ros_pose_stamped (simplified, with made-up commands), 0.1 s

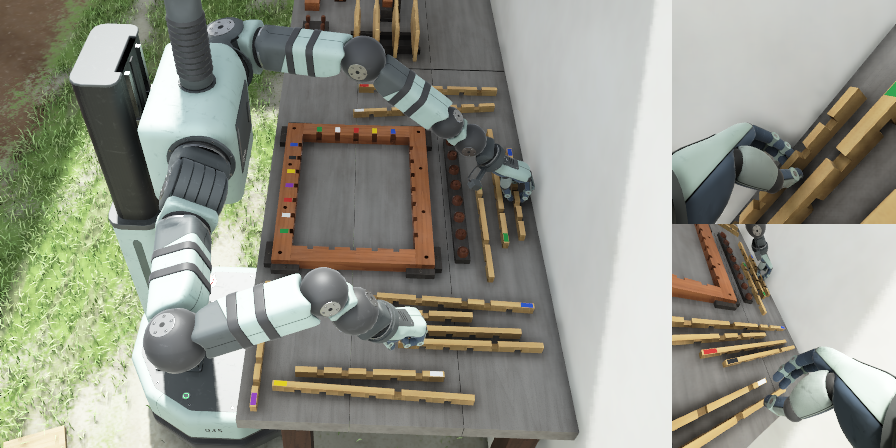R 435 -398 152, 0 2 -100, 90 44 1, 17, tips 13 24 105, 20 54 105, 5 54 106, -9 34 56. L 724 80 18, 19 0 -98, -98 2 -19, 10, tips 13 -28 105, 20 -51 105, 5 -51 106, -9 -34 55. Base. Camera 342 -1006 1160, -2 65 -76, 100 4 1
right_pose: {position: {x: 0.4345, y: -0.3976, z: 0.1524}, orientation: {x: -0.528, y: -0.849, z: -0.008, w: 0.007}}
right_gripper: {position: 0.0174}
right_thumb: {thumb_x: 0.0126, thumb_y: 0.0242, thumb_z: 0.1046}
right_index: {index_x: 0.0195, index_y: 0.0541, index_z: 0.1051}
right_middle: {middle_x: 0.0051, middle_y: 0.0543, middle_z: 0.1055}
right_ring: {ring_x: -0.0086, ring_y: 0.0337, ring_z: 0.0558}
left_pose: {position: {x: 0.7243, y: 0.0795, z: 0.0175}, orientation: {x: -0.695, y: 0.712, z: -0.069, w: 0.068}}
left_gripper: {position: 0.0104}
left_thumb: {thumb_x: 0.0127, thumb_y: -0.0281, thumb_z: 0.1050}
left_index: {index_x: 0.0198, index_y: -0.0514, index_z: 0.1053}
left_middle: {middle_x: 0.0052, middle_y: -0.0510, middle_z: 0.1056}
left_ring: {ring_x: -0.0085, ring_y: -0.0338, ring_z: 0.0554}
base: {forward: 0.0000, left: 0.0000, turn_left: 0.000}

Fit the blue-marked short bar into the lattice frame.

right_pose: {position: {x: 0.4346, y: -0.3976, z: 0.1524}, orientation: {x: -0.528, y: -0.849, z: -0.008, w: 0.007}}
right_gripper: {position: 0.0181}
right_thumb: {thumb_x: 0.0127, thumb_y: 0.0239, thumb_z: 0.1047}
right_index: {index_x: 0.0197, index_y: 0.0549, index_z: 0.1054}
right_middle: {middle_x: 0.0051, middle_y: 0.0541, middle_z: 0.1054}
right_ring: {ring_x: -0.0086, ring_y: 0.0341, ring_z: 0.0556}
left_pose: {position: {x: 0.7243, y: 0.0795, z: 0.0173}, orientation: {x: -0.695, y: 0.712, z: -0.069, w: 0.068}}
left_gripper: {position: 0.0000}
left_thumb: {thumb_x: 0.0157, thumb_y: -0.0531, thumb_z: 0.0930}
left_index: {index_x: 0.0178, index_y: -0.0404, index_z: 0.1003}
left_middle: {middle_x: 0.0043, middle_y: -0.0400, middle_z: 0.0996}
left_ring: {ring_x: -0.0086, ring_y: -0.0338, ring_z: 0.0524}
base: {forward: -0.0002, left: 0.0000, turn_left: 0.000}
